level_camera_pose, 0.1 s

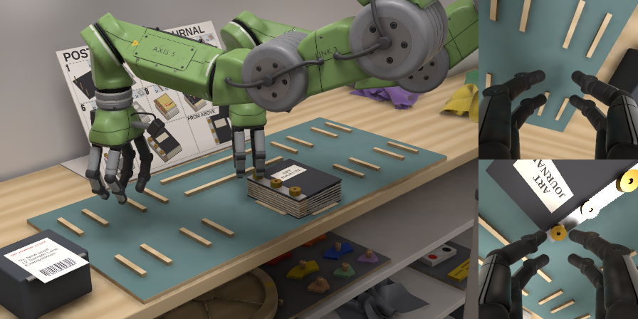R 7 549 1296, 0 100 0, 9 0 -100, 27, tips 18 -21 147, 18 21 146, -18 21 147, -18 -21 147. L -210 517 1132, 0 100 0, -48 0 -88, 32, tips 18 24 147, 18 -24 146, -18 -24 147, -18 24 146. Base. Camera 626, -1 38 92, 100 2 0
R502637574500600500509500400027t500500500i500500500m500500500r500500500 L448629533500600500452500412032t500500500i500500500m500500500r500500500 B500500500

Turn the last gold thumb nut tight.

R503637572500600500555500417027i500499500 Lt500499500i500499501r500499500
